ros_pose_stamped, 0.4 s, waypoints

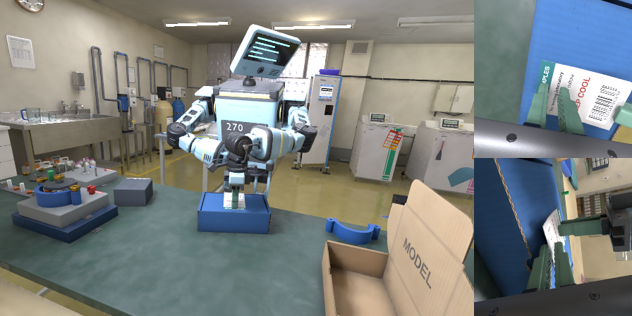R 508 101 93, 90 33 -31, 29 10 95, 6. L 597 132 90, 0 0 -100, -94 -34 0, 14. Base. Camera 1272 342 449, -92 -29 -27, -32 95 6
right_pose: {position: {x: 0.5078, y: 0.1010, z: 0.0926}, orientation: {x: 0.466, y: 0.660, z: 0.484, w: 0.337}}
right_gripper: {position: 0.0065}
left_pose: {position: {x: 0.5966, y: 0.1316, z: 0.0899}, orientation: {x: -0.819, y: 0.574, z: 0.000, w: 0.002}}
left_gripper: {position: 0.0144}
base: {forward: 0.0000, left: 0.0000, turn_left: 0.000}

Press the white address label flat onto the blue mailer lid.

right_pose: {position: {x: 0.5027, y: 0.0990, z: 0.0961}, orientation: {x: 0.466, y: 0.660, z: 0.484, w: 0.336}}
right_gripper: {position: 0.0102}
left_pose: {position: {x: 0.5962, y: 0.1314, z: 0.0860}, orientation: {x: -0.818, y: 0.575, z: 0.001, w: 0.000}}
left_gripper: {position: 0.0142}
base: {forward: 0.0001, left: -0.0001, turn_left: 0.000}
